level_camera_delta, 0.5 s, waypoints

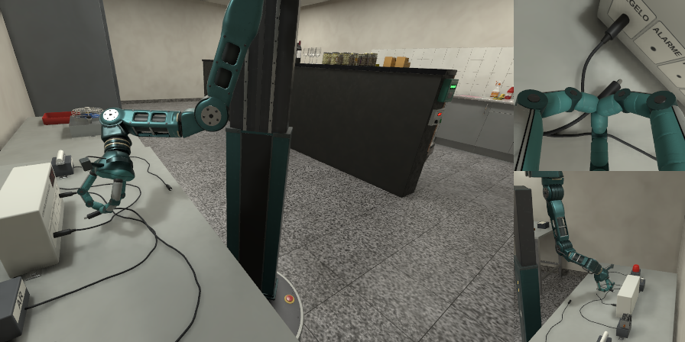R -381 365 522, -24 88 -40, -76 9 65, 0, tips 0 -10 137, 5 3 134, -9 5 138. Base. Camera 421, 2 41 91, 100 -5 0

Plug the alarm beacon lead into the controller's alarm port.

R467506485467493522499t500513491i489494491m518490484 B500500500
